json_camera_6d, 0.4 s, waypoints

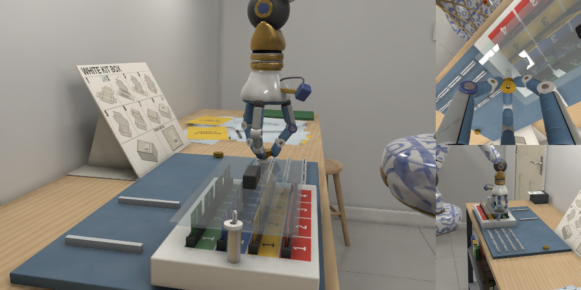R 87 9 792, -1 98 21, -99 2 -13, 21, tips 0 -19 146, 16 9 145, -16 8 145. Base. Camera 298, 2 -98 -21
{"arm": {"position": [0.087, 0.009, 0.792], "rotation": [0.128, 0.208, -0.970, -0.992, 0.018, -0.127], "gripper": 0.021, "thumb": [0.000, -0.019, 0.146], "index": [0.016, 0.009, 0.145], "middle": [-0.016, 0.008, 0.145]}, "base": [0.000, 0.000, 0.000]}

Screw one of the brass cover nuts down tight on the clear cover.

{"arm": {"position": [0.087, 0.012, 0.790], "rotation": [-0.730, 0.142, -0.669, -0.684, -0.151, 0.714], "gripper": 0.006, "thumb": [0.000, -0.005, 0.140], "index": [0.001, -0.002, 0.136], "middle": [0.000, -0.001, 0.136]}, "base": [0.000, 0.000, 0.000]}
